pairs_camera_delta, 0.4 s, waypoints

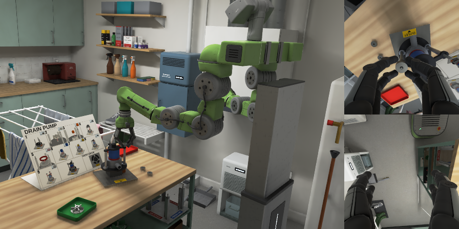R 264 39 1990, -5 96 26, -68 16 -72, 126, tips 18 -74 147, 18 74 147, -18 74 147, -18 -74 147. L -244 151 1604, -5 96 26, -95 4 -30, 14, tips 18 15 147, 18 -15 147, -18 -15 147, -18 15 146. Base. Camera 759, 5 -96 -26

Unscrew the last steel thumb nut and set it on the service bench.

R: position x=-1 y=+0 z=+0 | L: position x=+0 y=+0 z=+0 rotation rx=-2.1 ry=+46.7 rz=+12.8 grip=+1 thumb thumb_x=+0 thumb_y=+0 thumb_z=+0 index index_x=+0 index_y=-1 index_z=+0 middle middle_x=+0 middle_y=-1 middle_z=+0 ring ring_x=+0 ring_y=+0 ring_z=+0 | base forward=+0 left=+0 turn_left=+0.0
